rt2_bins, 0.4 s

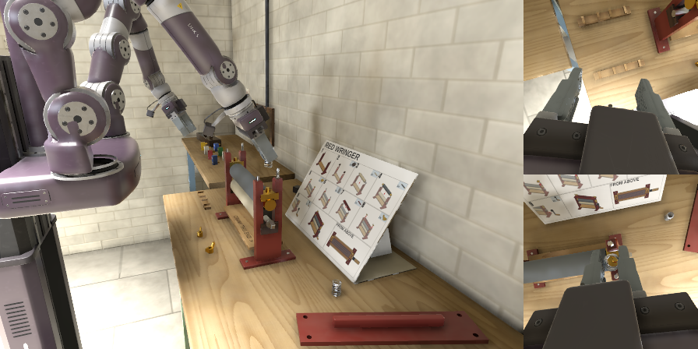R 455 -158 299, 51 1 -86, 1 -100 0, 21. L 329 399 275, 49 -23 -84, -43 -90 0, 72. Base. Camera 185 -898 499, 31 90 -30, 95 -32 -1

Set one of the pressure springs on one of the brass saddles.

0 128 129 124 128 128 128 214 128 128 128 128 128 128 61 128 128 128
